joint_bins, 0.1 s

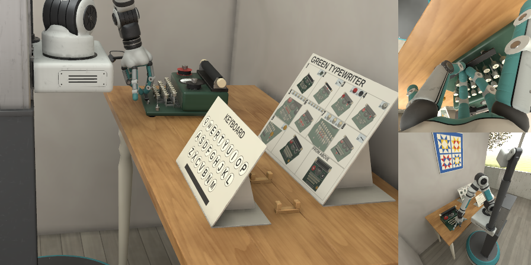R joints -56 19 139 -45 19 102, 317 274 54, 27 -2 -96, 96 -7 27, 3, tips 0 -10 147, 113 -37 129, 6 7 146, -8 5 145, -113 -37 129. Torso joints 669. Base. Camera -42 -1616 580, 27 91 -33, 96 -26 7

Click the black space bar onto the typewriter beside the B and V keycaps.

128 124 129 135 130 121 9 128 128 128 128 128 128 128 128 128 128 128 128 128 128 128 128 128 128 128
